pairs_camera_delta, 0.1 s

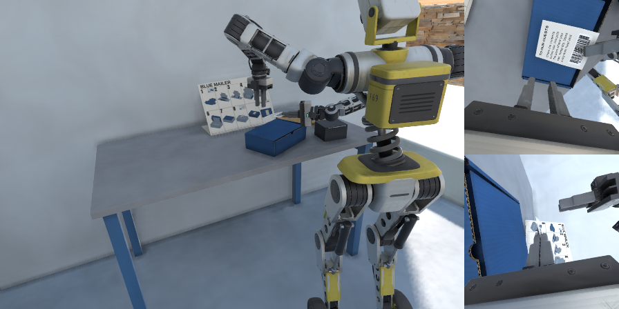R 247 -188 1339, -93 -1 36, -15 -90 -40, 0. L 131 -235 1323, 8 90 42, 71 25 -66, 26. Base. Camera 575, -8 -90 -42

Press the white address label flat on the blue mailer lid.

R: position x=+1 y=+20 z=+9 rotation rx=-0.5 ry=+0.0 rz=+0.0 grip=-1 | L: position x=+11 y=+8 z=+16 | base forward=+0 left=+0 turn_left=+0.0
